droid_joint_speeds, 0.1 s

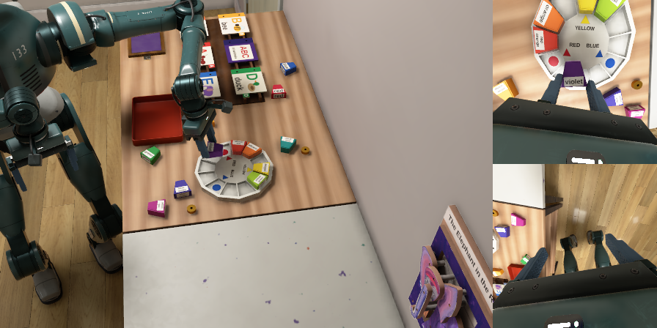R joints 104 14 -85 93 -76 98 -100, 417 2 227, 0 0 -100, 0 -100 0, 110. L joints 70 84 -75 116 -106 84 -107, 397 423 76, 15 14 -98, 65 -76 -2, 46. Torso joints 319. Base. Camera 1372 -55 1173, -58 36 -73, 53 85 0

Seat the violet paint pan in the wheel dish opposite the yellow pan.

[0.00, 0.01, 0.00, 0.01, 0.00, 0.00, 0.00, 0.00, -0.06, -0.12, 0.00, 0.11, -0.08, -0.03, 0.03, 0.62, -0.001, 0.000, 0.000, 0.00]
